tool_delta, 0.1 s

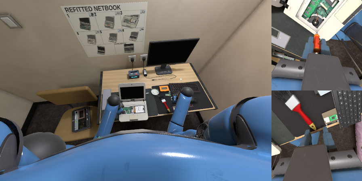R 336 759 289, -1 100 -1, 99 1 -10, 32. L -133 745 225, 0 100 0, 52 0 -85, 20. Base. Head -5 60. Camera 1614, 0 87 50, 100 0 0

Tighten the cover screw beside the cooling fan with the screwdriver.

R500500500 L500500500500500446480 B500500500
